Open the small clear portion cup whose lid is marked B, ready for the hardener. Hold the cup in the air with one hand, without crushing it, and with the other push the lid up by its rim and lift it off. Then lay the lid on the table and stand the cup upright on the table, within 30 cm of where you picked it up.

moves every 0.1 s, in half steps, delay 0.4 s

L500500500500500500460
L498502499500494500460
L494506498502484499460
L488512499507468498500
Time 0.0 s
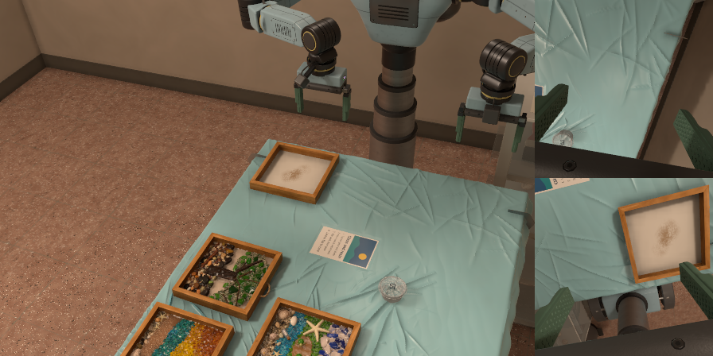C541 R515720561500600500409500541110e477674625 L605718520500600501591500459110e664677565

L480516499511454499500
L473520499513446499500
L471520498515442500500
L467518499516442500500
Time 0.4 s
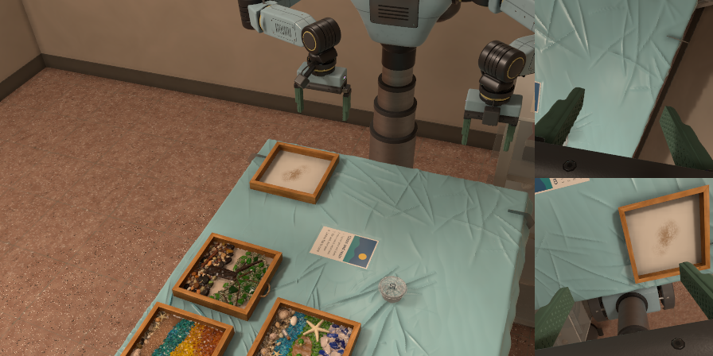C541 R515720561500600500409500541110e477674625 L604719520501600503596500472068e662678564

L463516498518442503500
L459518499517442505500
L455518496515442506500
L453516491514442510500
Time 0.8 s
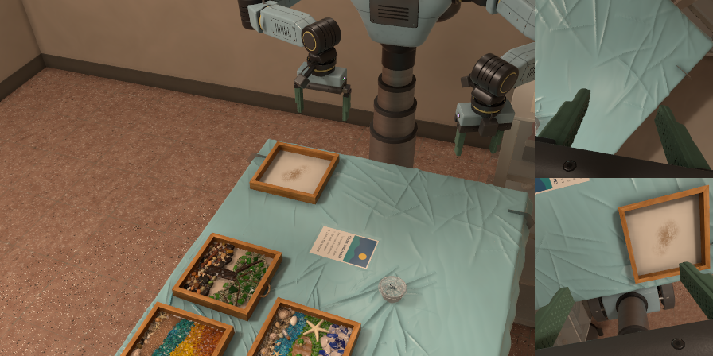C541 R515720561500600500409500541110e477674625 L599723519498599513600501508068e657679562

L451514489513442512500
L450514484513444512500
L448514480513444514500
L445514475510442515500
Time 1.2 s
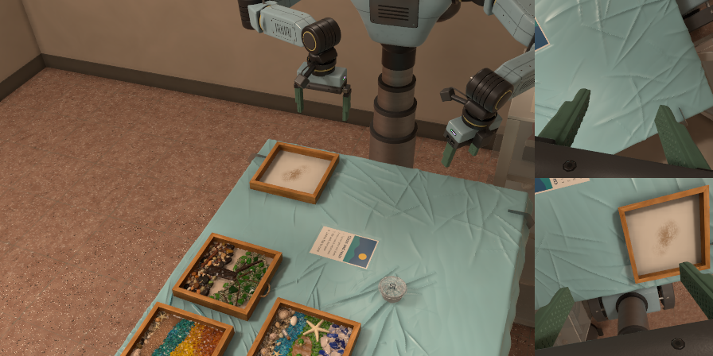C541 R515720561500600500409500541110e477674625 L588727519485596523584500554068e648683561

L446512471508442517500
L447510467507442519500
L450510462505442520500
L452508456502442521500
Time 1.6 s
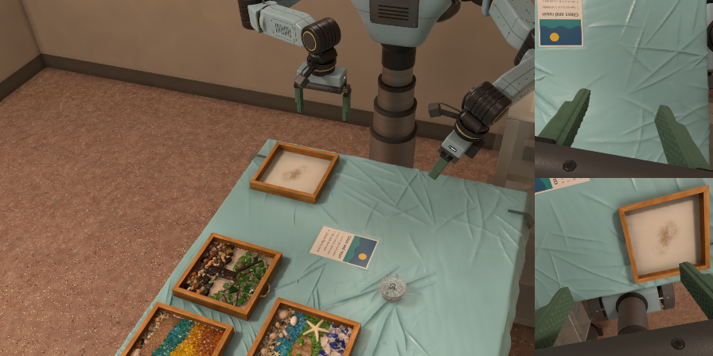C541 R515720561500600500409500541110e477674625 L578730515468592523558500582068e644685560

L455508453501442521500
L458508449499442520500
L461506444496444522500
L468506442494444521500
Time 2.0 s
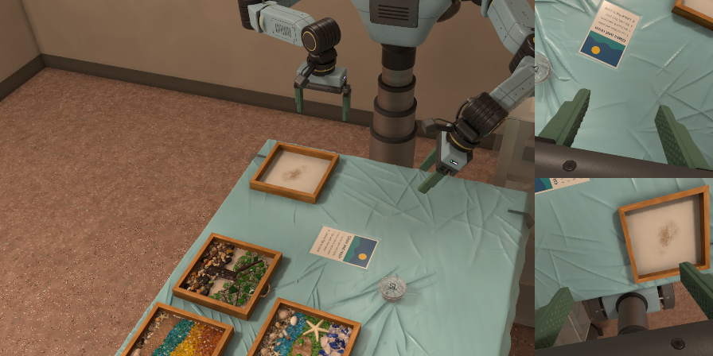C541 R515720561500600500409500541110e477674625 L565732506447585506512500599068e642690561

L473504441492442521500
L477504440488442520500
L484504438487442517500
L492504440487446517500
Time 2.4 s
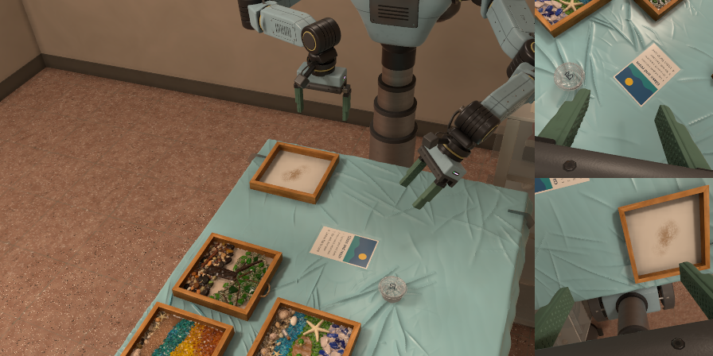C541 R515720561500600500409500541110e477674625 L557734494438576480469500595068e641694562

L498502446486448515500
L501502459487458511500
L502500471490472506500
L502500484495484503500e489500501
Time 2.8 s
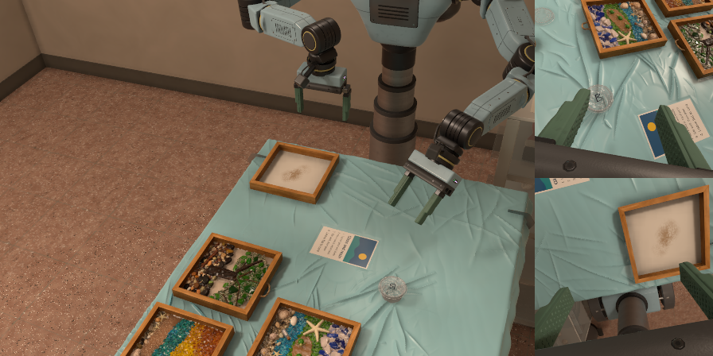C541 R515720561500600500409500541110e477674625 L553735481444564448432500574068e638696562

Le498494499
hold
hold
hold
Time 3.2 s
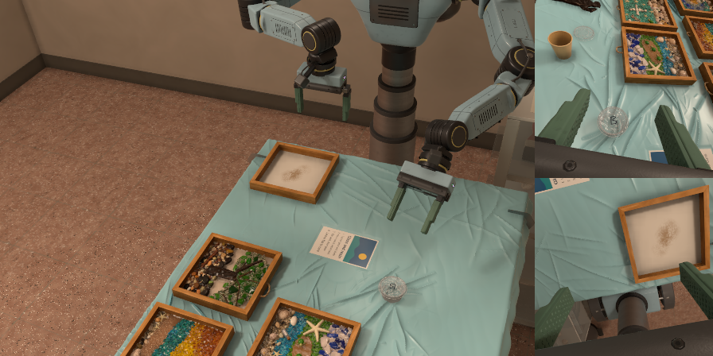C541 R515720561500600500409500541110e477674625 L553735475454558433418500557068e635698563

R500504500 L500504500
R500514500e500514500 L500514500e500514500
R500528500e500528500 L500526500e502530501
R500540500e500540500 L500540500e502540501
R500546500e500546500 L500548500e500544500
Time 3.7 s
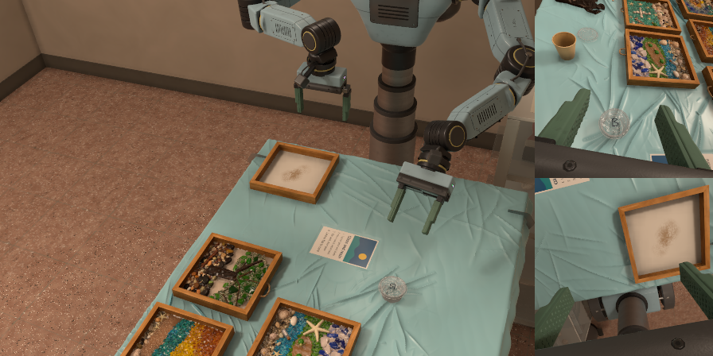C541 R515720561500600500409500541110e477674625 L554735474454557432417500556068e634697562

R500552500e500550500 L500554500e499548502
R500552500e500548500 L500552500e499548502
R500546500e500544500 L500544500e500544500
R500540500e500542500 L500540500e500542500
